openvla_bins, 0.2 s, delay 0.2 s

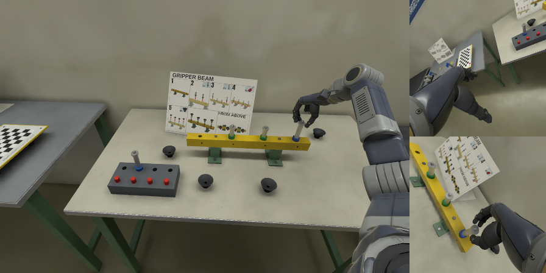R 370 -58 744, 0 77 64, -45 -57 69, 27, tips 14 24 125, 24 66 126, 6 65 125, -10 43 56, -22 41 51. L -519 172 223, 0 78 63, 29 60 -74, 96, tips 15 12 123, 21 -106 124, 4 -106 125, -13 -107 122, -28 -104 102. Base. Head -17 39. Camera 626, 0 -78 -63

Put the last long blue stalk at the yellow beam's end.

127 120 121 128 128 128 140 128 129 129 128 128 128 128 128 128 128 128 131 128 128 130 128 128 128 128 128 128 255 128 128 128 128 128 128 128 128 128 128 128 128 128 128 128 128 128 128 128 128
